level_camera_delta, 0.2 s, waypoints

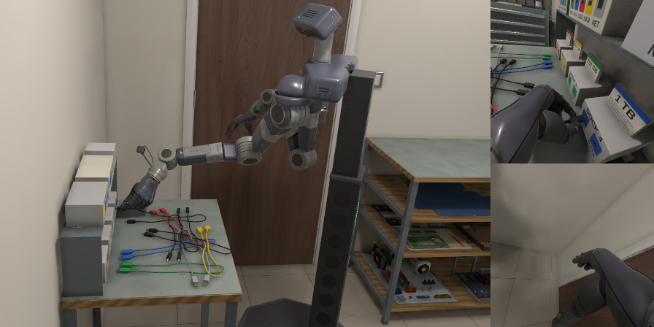R 33 701 2130, 0 100 0, -95 0 30, 96, tips 15 -12 123, 21 106 124, 4 106 125, -13 107 122, -28 104 102. L -367 794 1569, -70 70 -14, -20 0 98, 0, tips 15 -40 124, 15 -64 125, 7 -45 63, -10 -43 56, -22 -42 51. Base. Camera 834, 3 36 93, 100 -8 0

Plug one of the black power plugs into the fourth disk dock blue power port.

R501500500 L510502499497497513502t500502500i500499500r500501500l501501500
